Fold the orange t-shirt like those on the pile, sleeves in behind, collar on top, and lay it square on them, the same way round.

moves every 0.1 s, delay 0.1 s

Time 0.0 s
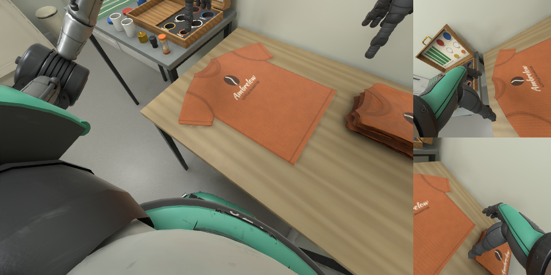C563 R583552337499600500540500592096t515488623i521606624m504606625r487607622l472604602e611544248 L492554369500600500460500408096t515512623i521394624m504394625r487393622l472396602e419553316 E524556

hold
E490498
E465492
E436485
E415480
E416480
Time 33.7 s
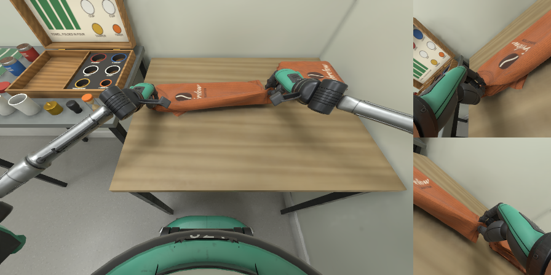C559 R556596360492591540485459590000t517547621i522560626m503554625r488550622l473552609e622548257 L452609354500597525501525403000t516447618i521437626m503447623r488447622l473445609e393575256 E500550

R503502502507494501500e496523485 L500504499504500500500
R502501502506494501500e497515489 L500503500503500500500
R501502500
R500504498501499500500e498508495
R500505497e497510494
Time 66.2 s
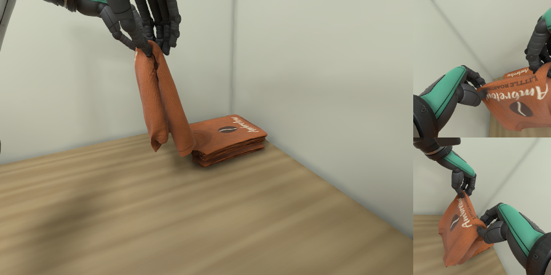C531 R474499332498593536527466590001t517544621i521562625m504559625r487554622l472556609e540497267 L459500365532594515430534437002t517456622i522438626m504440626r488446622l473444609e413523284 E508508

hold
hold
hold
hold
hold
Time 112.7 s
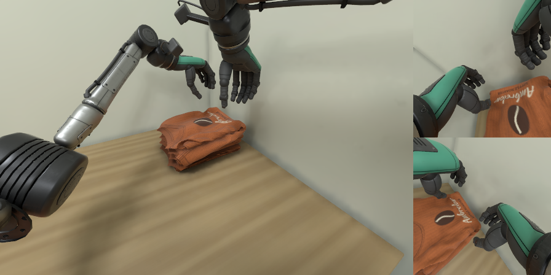C531 R513530351489599503557504582044t515518624i521576625m504577625r487577622l472579610e562494267 L498531383531593521430537439044t515482624i521424625m504424625r488423622l473421610e438536292 E506508

R485490485502496499500e502495496 L486490488496502502500
R484491485503496499500e502498499 L484489488497502502500
R484492485503496499500e501498498 L485491487497502502500
R485492484502496499500e500497498 L484493487497502501500
R484492484502496499500e500498499 L485493487497502501500
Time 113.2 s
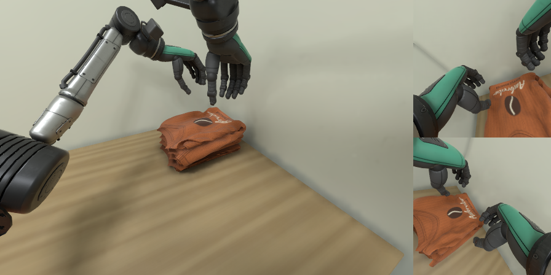C531 R505525344490599507551499586044t515518624i521576625m504577625r487577622l472579610e563491265 L490526376529595515427532439044t515482624i521424625m504424625r488423622l473421610e432533291 E506508

R484494484502496499500e500501501 L484494488497502502500
R485496485502497499500 L485495488497502502500
R486497485501497500500 L485496489497502501500
R486497486501497500500 L485496490498502501500
R487498487501497499500 L486498491498501501500
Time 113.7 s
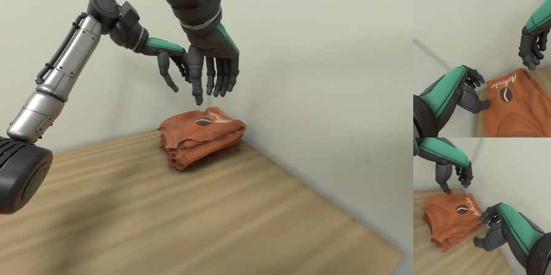C531 R497522336491599510545495589044t515518624i521576625m504577625r487577622l472579610e563490264 L482523370527596509425527440044t515482624i521424625m504424625r488423622l473421610e426533290 E506508

R488499488501498499500 L488499492498501501500
R490499490501498500500 L490500493498501501500
R494500494 L494500496
hold
hold
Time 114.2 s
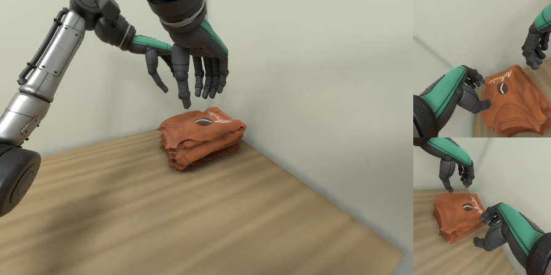C531 R492521330491599511541493591044t515518624i521576625m504577625r487577622l472579610e562489263 L477522366526596507423524441044t515482624i521424625m504424625r488423622l473421610e423534289 E506508

hold
R499504499499502500500t500507500i500494500m500494500r500494500l500496500 L496502506t500505500i500495500m500495500r500495500l500495500
R498509497499504500500t500512500i500489500m500489500r500488500l500490500 L492505511501499500500t500507500i500493500m500493500r500493500l500493500
R496514496498505500500t500512500i500488500m500488500r500487500l500489500 L489508514502499501500
R496516495498506500500t500505500i500494500m500495500r500494500 L488509516502499501500
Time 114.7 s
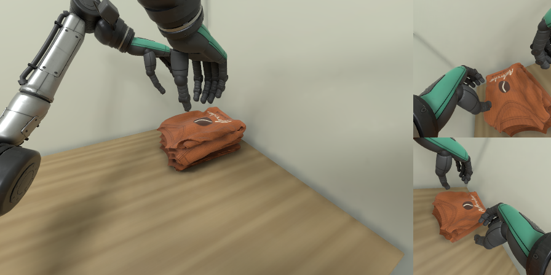C531 R492523329492599511545494589027t515526624i521568626m504568626r487568622l472572610e561489263 L475523368525596507423525441054t515487624i521418625m504418625r488418622l472415610e423533289 E506508

R496518495498508500500t501507498i500496499m500498499r500495499l500493500 L488511517503499501500
R496520495497508500500t500501500i500497500m500497500l500497500 L488513517503498501500
R496522495497508500500t500502500i500497500m500495500l500497500 L487515517503498501500
R496522495497509500500r500499500 L488516517503498501500
R497522496497508500500t500507498i500496499m500498499 L488518515503498501500
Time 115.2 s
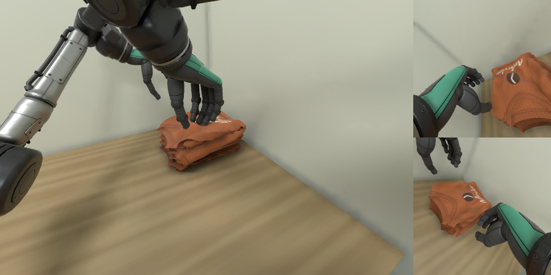C531 R490534326493599508557498582014t515532624i521561625m504561625r487561621l472564610e558491265 L468530377523596512424526440057t515489624i521417625m504417625r488416622l472414610e424533289 E506508

R498523496498507500500t502517495i499490497m500496498 L489520514503498501500
R499524496499505499500t500499500i500499500m501500500 L490520512503498501500
R498524497499504499500t500503499i500498499m500498500 L492521510502499501500
R498524498499503499500t499492503i501505501m500502501 L493523509501500501500
R499523499499502499500i500504501 L494525508500501501500
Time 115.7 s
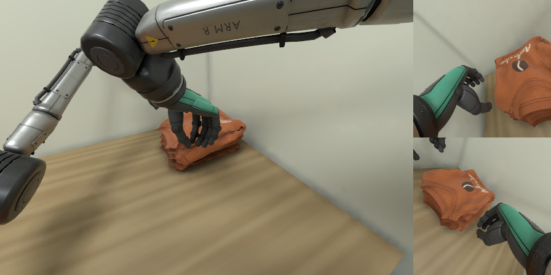C531 R489546324494600505565500576003t516539622i521556624m504558624r487561621l472563610e554494268 L463540383521596517425527439057t515489624i521417625m504417625r488416622l472414610e423537289 E506508

R499522499 L496525506499501501500
R500521500500501500500 L497523504
R500520501 L498522502
R500518501 L499520501
R499515500 L500517500
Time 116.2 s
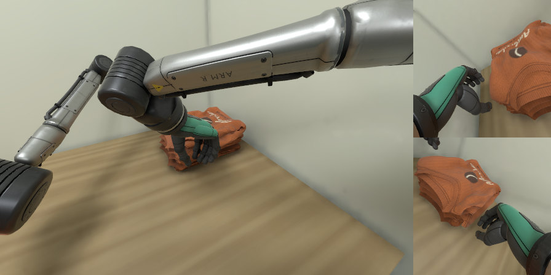C531 R489557324495600505566500575011t515534624i521560625m504560625r487561621l472563610e554498271 L461553385520597516424526440057t515489624i521417625m504417625r488416622l472414610e423542289 E506508

R499512500 L500514500
R499507501 L500508500
R500503501
L499500500
hold
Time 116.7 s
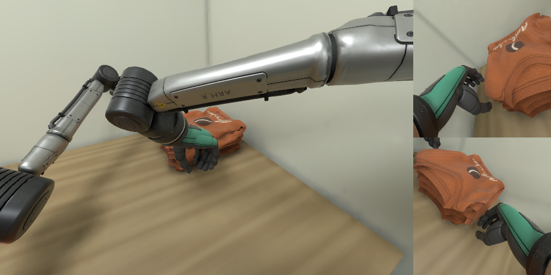C531 R489561324495600505566500575011t515534624i521560625m504560625r487561621l472563610e553500272 L462557385520597516424526440057t515489624i521417625m504417625r488416622l472414610e422546288 E506508

hold
R498499502 L502499501
R498498503 L504499502
R497497504 L505499501499500501500
R497497505 L506499501
R497497506 L507498500
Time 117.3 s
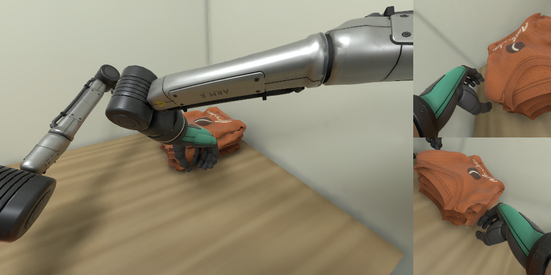C531 R488561325495600505567500575011t515534624i521560625m504560625r487561621l472563610e553500272 L463557386520597516424525440057t515489624i521417625m504417625r488416622l472414610e423545288 E506508

R497496506 L506498499
R496496506 L505498498
R496496506 L504499497
R497495506e498505503 L504499496
R497495505e499507504 L504499495
